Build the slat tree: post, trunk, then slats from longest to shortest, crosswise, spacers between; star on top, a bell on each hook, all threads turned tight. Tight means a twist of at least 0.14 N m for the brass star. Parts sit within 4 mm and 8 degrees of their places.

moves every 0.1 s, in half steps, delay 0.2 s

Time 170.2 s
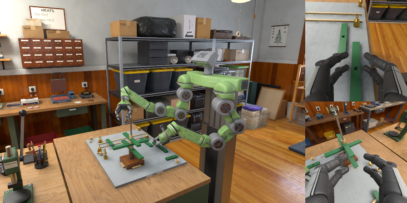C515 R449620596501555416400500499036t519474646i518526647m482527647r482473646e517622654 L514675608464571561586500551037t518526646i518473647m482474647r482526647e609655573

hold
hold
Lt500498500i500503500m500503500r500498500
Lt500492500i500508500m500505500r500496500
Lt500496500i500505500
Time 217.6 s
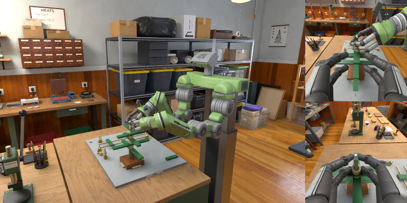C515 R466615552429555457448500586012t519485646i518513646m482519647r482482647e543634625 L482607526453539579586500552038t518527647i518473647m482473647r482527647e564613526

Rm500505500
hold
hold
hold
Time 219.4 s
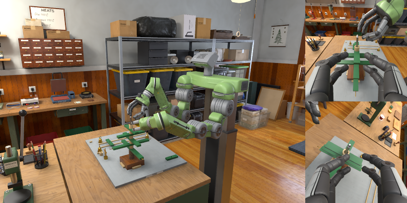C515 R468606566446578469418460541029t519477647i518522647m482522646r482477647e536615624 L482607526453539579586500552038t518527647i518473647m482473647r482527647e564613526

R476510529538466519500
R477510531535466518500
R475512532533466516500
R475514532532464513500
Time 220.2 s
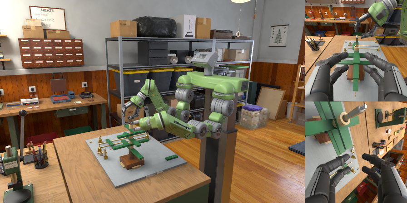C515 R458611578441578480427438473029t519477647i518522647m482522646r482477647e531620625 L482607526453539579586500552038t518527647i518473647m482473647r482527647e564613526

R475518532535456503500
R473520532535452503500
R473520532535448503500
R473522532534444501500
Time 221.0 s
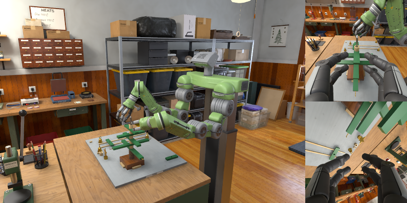C515 R446621591452586483481470406029t519477647i518522647m482522647r482477647e521622631 L482607526453539579586500552038t518527647i518473647m482473647r482527647e564613526

R474526530544442493500
R475528527546444493500
R475526525548446492500
R475528527549448494500
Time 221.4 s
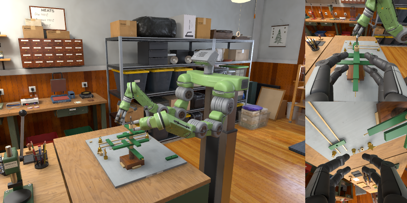C515 R441627597462592490519497402029t519477647i518522647m482522647r482477647e517618632 L482607526453539579586500552038t518527647i518473647m482473647r482527647e565612526

R476530529545448495500
R477534531540446495500
R475536532536446494500
R474538534531446492500
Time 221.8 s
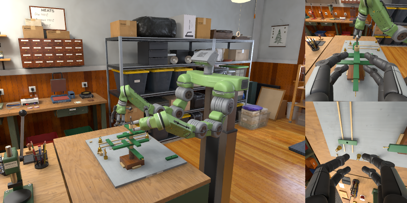C515 R434635604468594511560529425029t519477647i518522647m482522647r482477647e510619628 L482607526453539579586500552038t518527647i518473647m482473647r482527647e565612526

R474540534528446488500
R473542532526444485500
R473542532525446481500
R473540532526446476500
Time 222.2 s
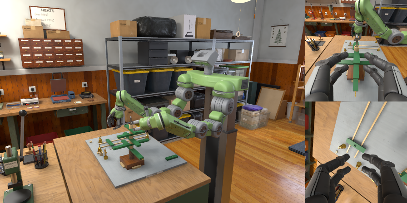C515 R429642610469593519583536458029t519477647i518522647m482522647r482477647e506625628 L482607526453539579586500552038t518527647i518473647m482473647r482527647e565612526

R474540530527446474500
R476542529532444475500
R477542527533444478500
R479540524533446485500
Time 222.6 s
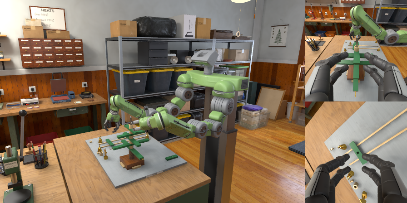C515 R422651617477594526597523501029t519477647i518522647m482522647r482477647e500626629 L482607526453539579586500552038t518527647i518473647m482473647r482527647e565612526

R482540523532450489500
R489542516523464494500
R495540510514480497500
R499526504506492500500
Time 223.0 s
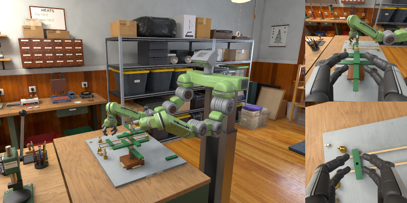C515 R417661623478589540591504542029t519477647i518522647m482522647r482477647e499629628 L482607526453539579586500552038t518527647i518473647m482473647r482527647e565612526

R503508501
hold
hold
hold
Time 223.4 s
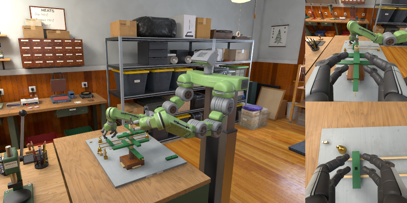C515 R416667624475587543586500550029t519477647i518522647m482522647r482477647e500632628 L482607526453539579586500552038t518527647i518473647m482473647r482527647e565612526

hold
hold
R504498499
hold
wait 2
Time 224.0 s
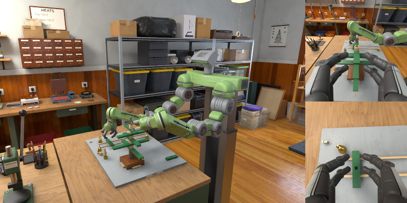C515 R416667624475587543587500550029t519477647i518522647m482522647r482477647e500632628 L482607526453539579586500552038t518527647i518473647m482473647r482527647e565612526

R503512501500498500500
R503526501
R503532503
R501530502
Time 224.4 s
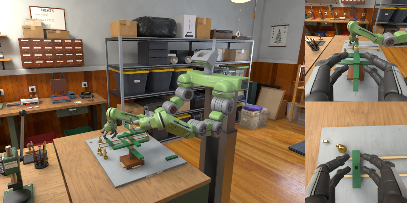C515 R416669624475587543586500551029t519477647i518522647m482522647r482477647e501633629 L482607526453539579586500552038t518527647i518473647m482473647r482527647e565612526

R501526502
R503520501
hold
R503502501
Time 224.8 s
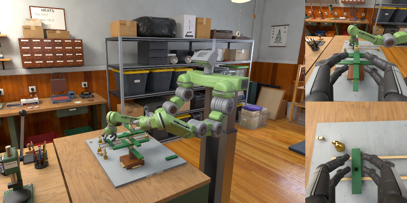C515 R416675624475587543586500551029t519477647i518522647m482522647r482477647e501635629 L482607526453539579586500552038t518527647i518473647m482473647r482527647e565612526

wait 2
Rt500503500i500497500m500497500r500503500
Rt500505500i500495500m500495500r500505500
Rt500505500i500495500r500505500
Rt500501499i500498499m500498499r500503499
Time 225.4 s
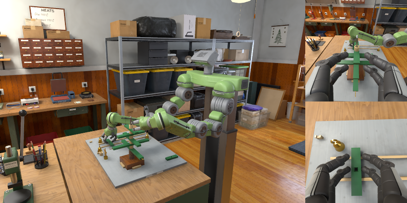C515 R416676624475587543586500551027t519479647i518521647m482521647r482479647e501635629 L482607526453539579586500552038t518527647i518473647m482473647r482527647e565612526

Rt500504498i500493497m500492497r500508497
Rt500508497i500487495m500485494r500515494
Rt500511496i500483493m500481492r500519492
Ri500488495
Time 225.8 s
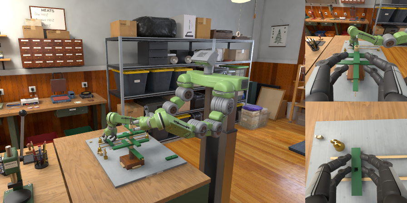C515 R416676624475587543586500551015t519484645i518515645m482519646r482481646e501635629 L482607526453539579586500552038t518527647i518473647m482473647r482527647e565612526

Ri500494497
Rt500499500i500501501m500486495r500514495
Rt500492503i500511504m500496499r500504499
Rt500492503i500512504m500497499r500503499
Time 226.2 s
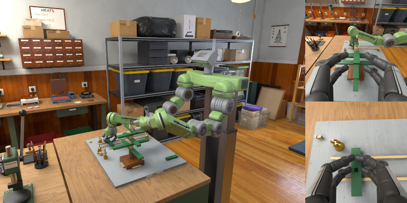C515 R416676624475587543586500551000t519491643i518504641m482518646r482482646e501635629 L482607526453539579586500552038t518527647i518473647m482473647r482527647e565612526

Rt500498501i500503501m500490497r500510497
Rt500507497i500490496m500482493r500518493
Rt500509496i500487495m500481493r500519492
R503494501i500491496
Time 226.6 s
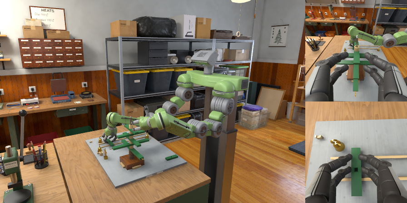C515 R416676624475587543586500551011t519485645i518512644m482519646r482481646e501635629 L482607526453539579586500552038t518527647i518473647m482473647r482527647e565612526

R503474501i500497499
R503452501498502501500t500496502i500506503m500491497r500509497
R504436499494510502500t500492503i500512504m500497499r500503499
R501432497489522504500i500511504
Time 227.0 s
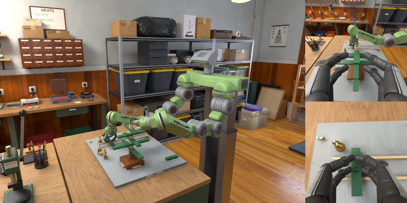C515 R416673624475587543586500551000t519491642i518504641m482518646r482482646e501635629 L482607526453539579586500552038t518527647i518473647m482473647r482527647e565612526

R501444496481538506500t499500500i500501500m500490497r500510497
R500460494473550509500t500508497i500489495m500482493r500518493
R499466492473556513500t500509497i500487495m500481493r500519493
R501464491474556517500i500491496
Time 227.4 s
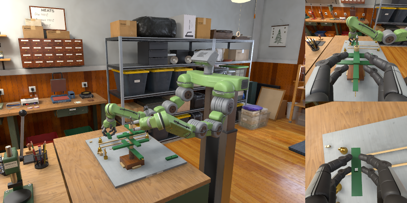C515 R416660622480591537596510526007t518487644i518510643m482519646r482481646e497625629 L482607526453539579586500552038t518527647i518473647m482473647r482527647e565612526

R503464490475556519500t500502499i500496499
R501464491478554522500t500496501i500506502m500491497r500509497
R501464489482556521500t500491503i500512504m500497499r500503499
R502464487483556518500i500511504
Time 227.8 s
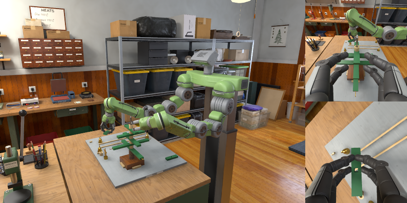C515 R415653620481594529596524488000t518491643i518504641m482518646r482482646e495621630 L482607526453539579586500552038t518527647i518473647m482473647r482527647e565612526

R500462487486558515500t500500501i500501500m500490497r500510497
R501464489487560511500t500509497i500489496m500482494r500518494
R501462489485560507500t500510496i500487495m500481493r500519493
R501462489485560505500t500506497e479434494
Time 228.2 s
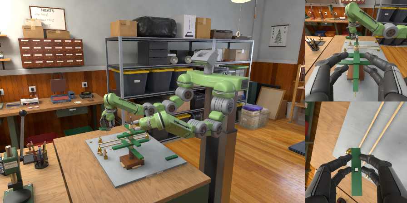C515 R415646617480594527579532447011t518485645i518512644m482519646r482481646e495615629 L482607526453539579586500552038t518527647i518473647m482473647r482527647e565612526

R499462490482560502500t500501499i500496498r500518493e477426499 Le497500497
R499462490478562499500t500495502i500506502m500491497r500509497
R501462491476560498500t500491503i500511504m500497499r500503499
R502464493472560499500t500495502i500508503m500494498r500506498
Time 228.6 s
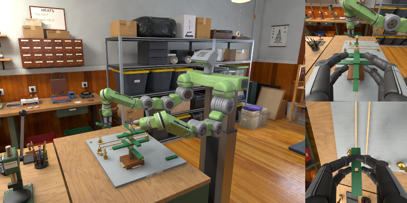C515 R414637614490597521541523412000t518490643i518505641m482519646r482482646e490596629 L482607526453539579586500552038t518527647i518473647m482473647r482527647e565612526

R502462493470560500500t500503499i500497499m500486495r500514495
R504462492469560502500t500509496i500488495m500481492r500519492e491468524
R504464492472560503500m500481493r500519493e499492522 Le494500496
R504466492474562505500t500504498i500494497
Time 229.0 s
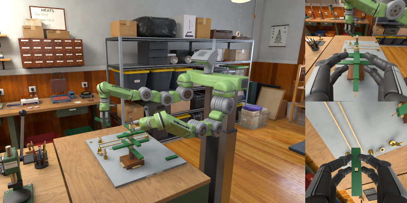C515 R413630611496600503498503400002t518489643i518507642m482519646r482482646e488584633 L482607526453539579586500552038t518527647i518473647m482473647r482527647e564613526

R503462490475562506500t500499501i500501501m500486495r500514495
R506466492477562506500t500492503i500511504m500496499r500504499
R505464490479562505500t500492503i500511504m500497499r500503499
R505464490482564504500t500498501i500503501m500490497r500510497
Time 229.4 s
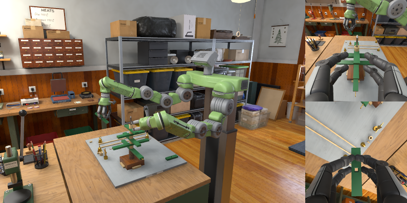C515 R413623609490599488454485413002t518489643i518506642m482519646r482481646e491583637 L482607526453539579586500552038t518527647i518473647m482473647r482527647e564613526

R502464489485564505500t500507497i500490496m500482493r500518493
R502462489485562505500t500509497i500488495m500481493r500519493
R504462486485562505500
R504462486487562504500
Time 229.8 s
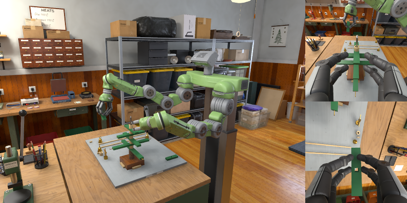C515 R413615606479596483420473446000t518490643i518505641m482518646r482482646e496581638 L482607526453539579586500552038t518527647i518473647m482473647r482527647e564613526

R502464489488562502500t500496501i500506502m500491497r500509497
R502462489487562500500t500491503i500511504m500497499r500503499
R502462487487560500500
R502462487485560501500t500499500i500501501m500490497r500510497
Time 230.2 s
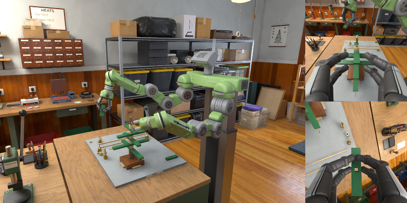C515 R412607603470594486406469490005t518487644i518509643m482519646r482481646e499578635 L482607526453539579586500552038t518527647i518473647m482473647r482527647e564613526

R502462487485560499500t500508497i500490496m500483494r500518494
R502462489482560498500t500510496i500487494m500481492r500519492
R502464489480560496500i500491496m500481493e467520477
R501464489480560496500t500502499r500518493e471522478
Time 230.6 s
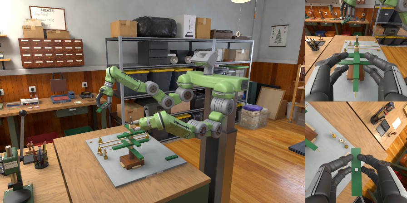C515 R412599600466593490411471535000t518490643i518505641m482519646r482482646e499572632 L482607526453539579586500552038t518527647i518473647m482473647r482527647e564613526

R501466489477558499500t500496502i500506503m500491497r500509497e487498486 Le497494499
R502464489475558500500t500491503i500512504m500497499r500503499
R503468490473558503500i500511504
R503462490474560505500t501500500i500501500m500489497r500510497e503494490 Le497500497
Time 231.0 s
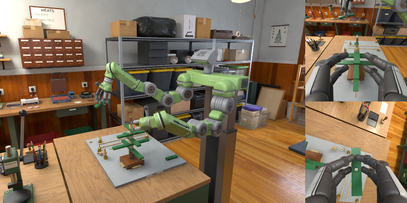C515 R411592597463592490435482574006t518487644i518509643m482519646r482481646e496573629 L482607526453539579586500552038t518527647i518473647m482473647r482527647e565612526

R503466490475558508500t500509497i500489495m500482493r500518493e501508485
R502468489478554510500i500487495m500481493r500519493e505508484
R503476490484542508500
R503482497490528508500i500496499
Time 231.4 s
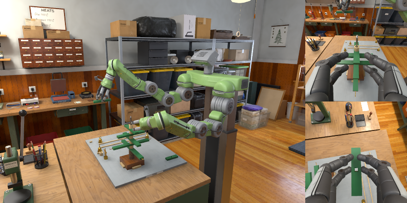C515 R411585594454588491472496596000t519491643i518505641m482518646r482482646e497573627 L482607526453539579586500552038t518527647i518473647m482473647r482527647e564613526

R504492501495514504500t500496502i500506503m500491497r500509497
Rt500492503i500512504m500497499r500503499
Ri500511504
Rt500499500i500501500m500490497r500510497
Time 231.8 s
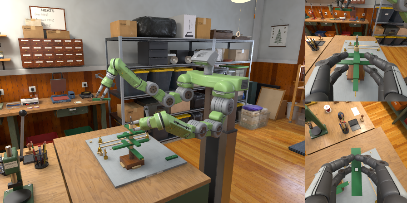C515 R411582594451587493486500599005t518487644i518509643m482519646r482481646e498573626 L482607526453539579586500552038t518527647i518473647m482473647r482527647e564613526

R503500501t500508497i500489496m500483494r500517494
Rt500509496i500487494m500481492r500519492
Ri500491496m500481493 B499500502
Rt500502499m500482493r500518493 B497500504
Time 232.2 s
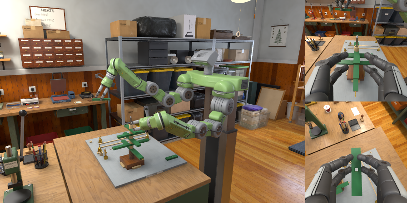C515 R411583593451587493485500599000t518491643i518505641m482518646r482482646e498573626 L482607526453539579586500552038t518527647i518473647m482473647r482527647e564613526

Rt500497501i500504502m500489496r500511496 B495499506
Rt500491503i500511504m500497499r500503499 B494499508
Rt500493503i500510504m500495499r500504499 B493499510
Rt500501500i500499500m500488496r500512496 B492499512
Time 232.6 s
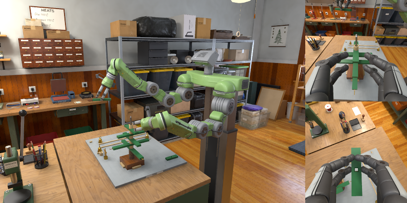C515 R413582591451587492484500599004t518488644i518508642m482519646r482481646e500573625 L485607525451539578585500553038t518527647i518473647m482473647r482527647e567613526

Rt500509497i500488496m500481493r500519493 B491498513
Ri500488495 B490498514
R503498503 B490498514
Rt500493504i500512505m500498501r500502501 B490498514
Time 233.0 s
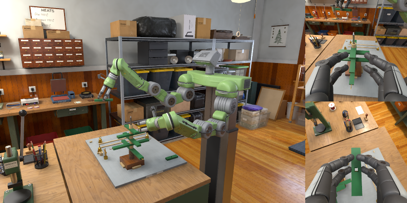C515 R417583586451587490480500598000t518491643i518504641m482518646r482482646e503573623 L492607523448539576583500556038t518527647i518473647m482473647r482527647e574613527

B490499514
Rm500497501 B490499513
Rm500495500r500504500 B491499512
Rt500499500m500495499r500505499 B492498511
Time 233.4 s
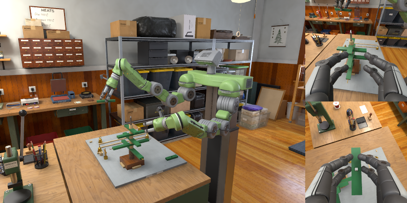C515 R422582581452587488476500597014t518485647i518514646m482520648r482480648e506573622 L500607521445539574580500560038t518527647i518473647m482473647r482527647e582613528

Rm500494499 B494499509
Rm500494498r500506498 B495499507
Rr500507498 B496500505
Rm500493497 B498500503
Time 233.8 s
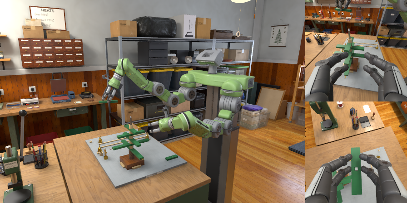C515 R426582578452587487473500596016t518484647i518516646m482519648r482480648e508573621 L505607520443539572579500562038t518527647i518473647m482473647r482527647e586613529

Rr500508497 B497499505
Rm500493497 B489498517
Rm500492497r500509497 B476496534
B465493549
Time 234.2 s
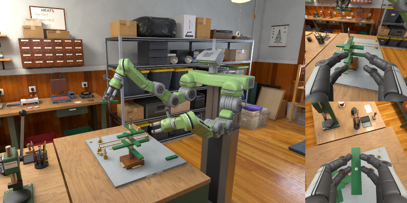C515 R427583576452587486472500596016t518484647i518516646m482519647r482481648e510573620 L507607519442539572578500563038t518527647i518473647m482473647r482527647e588613530

Rm500491497r500509497 B458491558
R516490509499500503500 B456491561
R504500505m500490496r500510496 B459492557
B468494546
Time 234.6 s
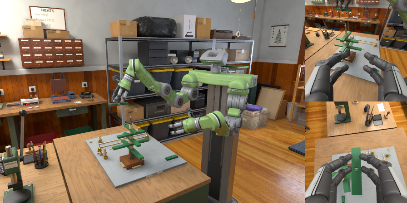C515 R453581558455586478456500590016t518484647i518516646m482519647r482481647e526573616 L542607517431539560566500575038t518527647i518473647m482473647r482527647e619613541

Rm500489496r500511496 B480496530
B492498512
hold
Rm500488496r500512496
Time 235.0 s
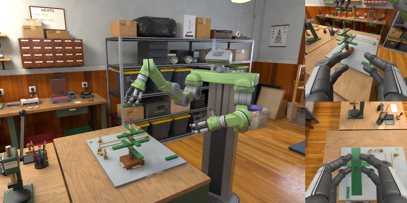C515 R467582551457586474447499585016t518484647i518516646m482519647r482481647e534573614 L560607517425539553558500581038t518527647i518473647m482473647r482527647e634613548

hold
Rm500487496
Rr500513496
hold
